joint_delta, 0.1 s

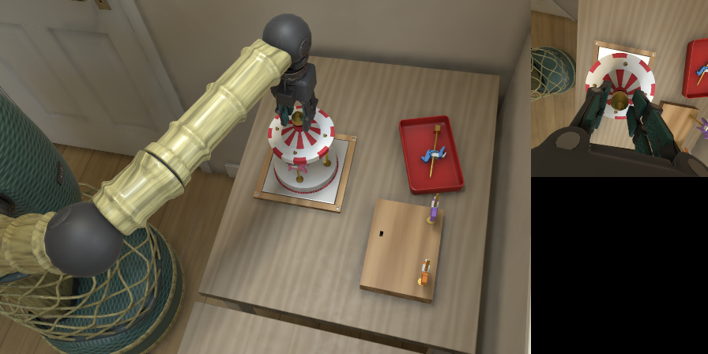R joints 127 24 63 78 126 89 -17, 824 -82 224, -1 1 -100, 88 -47 -1, 37. Torso joints 472. Camera 817 -785 1177, -7 51 -86, 98 -11 -15

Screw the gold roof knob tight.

R474510542500470521254500
